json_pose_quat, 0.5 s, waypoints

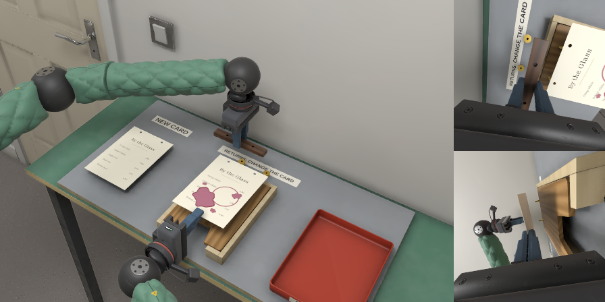R 718 -54 109, 94 35 -5, -5 -2 -100, 0. L 942 73 130, 0 0 -100, -94 -35 0, 21. Base. Camera 331 -679 1026, 43 57 -69, 80 -60 0
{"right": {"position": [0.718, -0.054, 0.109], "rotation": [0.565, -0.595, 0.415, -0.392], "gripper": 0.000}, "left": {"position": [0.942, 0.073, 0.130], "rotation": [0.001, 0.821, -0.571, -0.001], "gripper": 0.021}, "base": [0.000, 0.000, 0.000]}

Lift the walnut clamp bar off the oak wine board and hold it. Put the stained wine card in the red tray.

{"right": {"position": [0.787, -0.224, 0.128], "rotation": [0.565, -0.595, 0.415, -0.393]}, "left": {"position": [0.941, 0.073, 0.130], "rotation": [0.001, 0.821, -0.571, 0.000], "gripper": 0.000}}
